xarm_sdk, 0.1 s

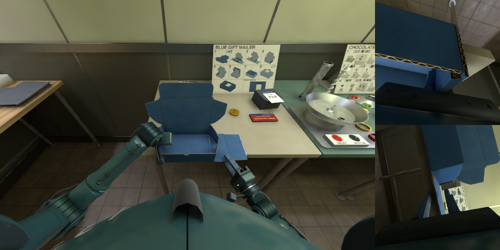R 405 -167 1, 91 42 1, -1 -1 100, 33. L 485 116 20, 51 1 -86, -2 100 0, 9. Base. Head 0 46. Camera 110 0 515, 70 0 -72, 0 -100 0
right.set_servo_cartesian([405.4, -166.8, 1.5, 89.4, -0.3, 114.6])
right.set_gripper_position(259)
left.set_servo_cartesian([485.3, 116.4, 19.8, -179.8, 30.9, -178.9])
left.set_gripper_position(68)
base.move(0.0, 0.0, 0.0)
head.move(0.0, 45.7)

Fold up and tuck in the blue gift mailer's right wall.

right.set_servo_cartesian([405.8, -166.8, 1.4, 89.4, -0.2, 114.6])
right.set_gripper_position(4)
left.set_servo_cartesian([485.7, 116.5, 19.0, -179.9, 31.1, -178.9])
left.set_gripper_position(0)
base.move(-0.1, -0.2, 0.0)
